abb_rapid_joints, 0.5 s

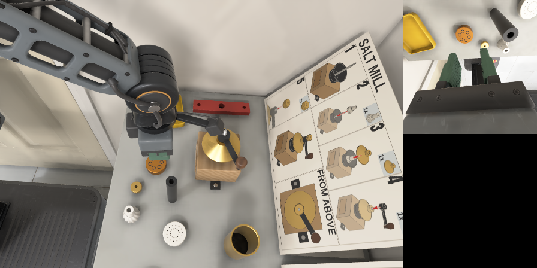R joints -14 39 94 0 47 6, 539 122 913, 0 0 -100, 14 -99 0, 35. Torso joints 518. Camera 596 -111 1380, 5 49 -87, 100 5 8
MoveAbsJ [-14.2,38.7,94.4,0.0,46.7,6.2], vmax, fine, tool0;
g_MoveTo 35.3;
Set_torso [518.0];

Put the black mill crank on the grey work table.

MoveAbsJ [-14.8,50.3,61.9,-0.3,67.7,62.9], vmax, fine, tool0;
